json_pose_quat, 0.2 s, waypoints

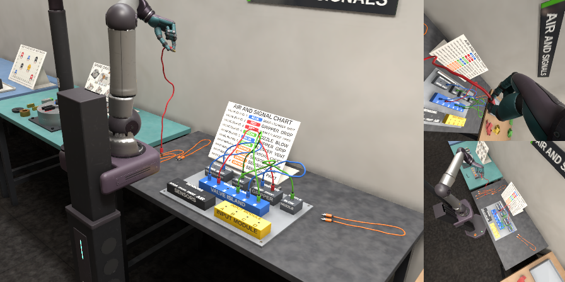R 400 129 1398, -12 -56 -82, 98 -21 0, 1, tips 15 36 124, 17 59 126, 7 45 63, -10 43 56, -22 42 51. Base. Camera -746 -1130 1726, 68 61 -40, 67 -74 2
{"arm": {"position": [0.400, 0.129, 1.398], "rotation": [0.191, 0.741, 0.601, -0.233], "gripper": 0.001, "thumb": [0.015, 0.036, 0.124], "index": [0.017, 0.059, 0.126], "middle": [0.007, 0.045, 0.063], "ring": [-0.010, 0.043, 0.056], "little": [-0.022, 0.042, 0.051]}, "base": [0.000, 0.000, 0.000]}

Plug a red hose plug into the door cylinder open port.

{"arm": {"position": [0.409, 0.132, 1.403], "rotation": [0.196, 0.727, 0.617, -0.230], "gripper": 0.000, "thumb": [0.018, 0.053, 0.118], "index": [0.019, 0.042, 0.119], "ring": [-0.010, 0.044, 0.055], "little": [-0.021, 0.041, 0.051]}}
